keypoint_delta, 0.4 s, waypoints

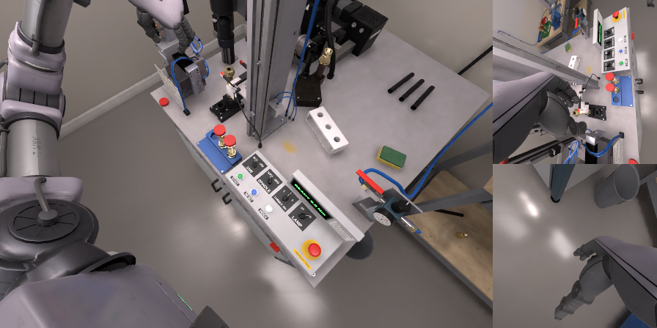R 221 1046 -439, -28 71 -64, 51 68 53, 96, tips 15 -12 123, 26 106 124, 5 106 125, -16 106 122, -40 102 103. L -182 333 442, -20 94 29, -96 -24 12, 40, tips 15 -19 124, 23 -75 125, 5 -74 125, -11 -40 66, -27 -38 60. Base. Head 40 68. Camera 1635, 0 93 37, 100 0 0

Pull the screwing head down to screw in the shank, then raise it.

R500500500t500500500i500500500m500500500r500500500l500500500 L437404573609532461601478468t500499500i500499500m500500500r500500500l500500499 B500500500 E499500
